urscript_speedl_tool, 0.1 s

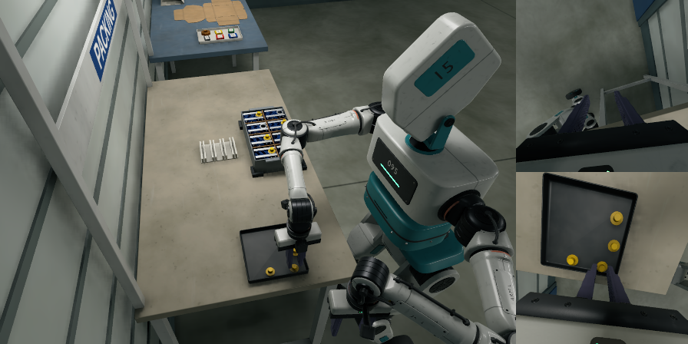R 104 991 600, 0 100 0, 97 0 23, 24. L 213 893 352, 0 100 0, -100 0 -3, 60. Base. Camera 1038, -1 70 72, 100 1 0

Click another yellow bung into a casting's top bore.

speedl(in_tool([0.000, -0.001, 0.068, 0.00, 0.00, 0.00]), a=5) # right
rq_move(206) # right
speedl(in_tool([0.000, 0.000, 0.000, 0.00, 0.00, 0.00]), a=5) # left
rq_move(136) # left
set_base([0.000, 0.000, 0.00])
